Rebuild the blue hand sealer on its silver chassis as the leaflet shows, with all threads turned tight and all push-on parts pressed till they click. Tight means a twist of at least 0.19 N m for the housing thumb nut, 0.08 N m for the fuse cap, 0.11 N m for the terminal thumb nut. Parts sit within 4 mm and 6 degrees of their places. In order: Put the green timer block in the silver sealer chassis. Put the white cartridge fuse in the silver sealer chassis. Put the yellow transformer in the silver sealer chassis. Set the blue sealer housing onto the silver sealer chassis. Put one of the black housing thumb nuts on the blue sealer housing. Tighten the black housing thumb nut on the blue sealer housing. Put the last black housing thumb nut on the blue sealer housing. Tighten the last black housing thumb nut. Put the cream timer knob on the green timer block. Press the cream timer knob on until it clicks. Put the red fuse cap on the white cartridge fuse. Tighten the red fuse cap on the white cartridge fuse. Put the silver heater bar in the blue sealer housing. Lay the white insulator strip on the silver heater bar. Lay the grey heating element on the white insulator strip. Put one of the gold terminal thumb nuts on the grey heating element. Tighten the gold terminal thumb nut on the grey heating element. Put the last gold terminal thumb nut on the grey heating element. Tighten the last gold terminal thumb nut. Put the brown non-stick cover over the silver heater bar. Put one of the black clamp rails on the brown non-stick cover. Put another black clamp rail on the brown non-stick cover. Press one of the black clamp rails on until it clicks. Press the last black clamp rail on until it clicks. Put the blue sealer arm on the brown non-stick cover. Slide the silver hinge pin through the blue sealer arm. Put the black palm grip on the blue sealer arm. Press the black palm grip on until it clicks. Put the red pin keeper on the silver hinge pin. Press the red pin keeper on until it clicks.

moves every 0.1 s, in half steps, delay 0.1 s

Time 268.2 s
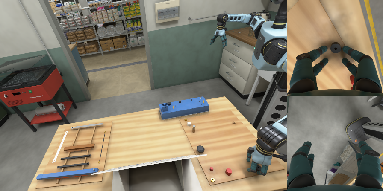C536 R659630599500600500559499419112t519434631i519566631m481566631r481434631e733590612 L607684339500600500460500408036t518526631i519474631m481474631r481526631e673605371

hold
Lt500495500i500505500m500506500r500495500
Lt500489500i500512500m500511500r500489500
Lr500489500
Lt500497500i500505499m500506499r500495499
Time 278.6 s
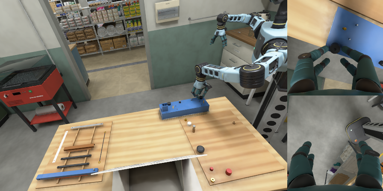C536 R659630599500600500559499419112t519434631i519566631m481566631r481434631e733590612 L579669463500600501417500445029t518523631i519477631m481478631r481522631e612596396

L490498477500348500500
L494498482500388500500
L499500488500434500500
hold
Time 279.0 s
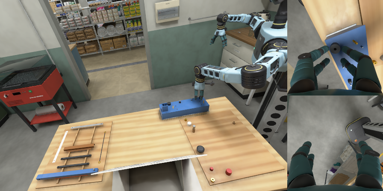C536 R659630599501600500559499419112t519434631i519566631m481566631r481434631e733590612 L577669460500600500482500402030t518523631i519477631m481478631r481523631e613596395

hold
hold
hold
L502498499t500496500i500504500m500504500r500495500
L501498502498510501500
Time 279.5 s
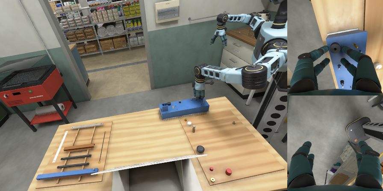C536 R659630599501600500559499419112t519434631i519566631m481566631r481434631e733590612 L577669459500600500494500400030t518523631i519477631m481478631r481523631e614596395

L503498508498550501500i500504500r500496500
L506498515498596501500i500504499m500503500r500497499
L512500519500634500500t500495498i500509497m500508497r500492497e490496513
L516500518500652500500t500491497i500515495m500513495r500486495
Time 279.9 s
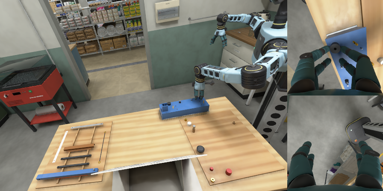C536 R659630599501600500559499419112t519434631i519566631m481566631r481434631e733590612 L577669460499600500474500403023t518519631i519481631m481482630r481518631e613596395

L519500516500658500500i500514495m500513495r500487495
L524498512500660500500t500491498i500515495r500490497
L525498506500662500500m500505499
L527498502500662500500t500492498i500513496m500502500r500498500e502496496
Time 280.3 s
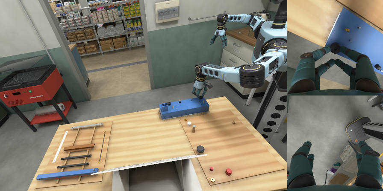C536 R659631599500600500559499419112t519434631i519566631m481566631r481434631e733590612 L579669463500600500412500453018t518517630i519483630m481493626r481506627e612595396

L526500495500662500500t500494498i500510497m500499501r500501501e505496494
L526500491500662500500t500496499i500507498m500497501r500504501e507492490
L524500485500662500500t500498500i500505499m500495502r500505502
L520500480500662500500t500499500i500504499m500494502r500506502
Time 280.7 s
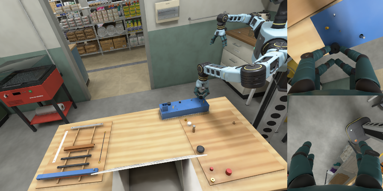C536 R659631599501600500559499419112t519434631i519566631m481566631r481434631e733590612 L583669464500600500407500538019t518517630i519483631m481492628r481507628e613595395

L515500476500662500500i500503499m500495502r500505502
L511500474500662500500t500499499m500496501r500504501
L505500474500662500500t500499500i500502499m500497501r500503501
L501500474500654500500m500497501r500503501
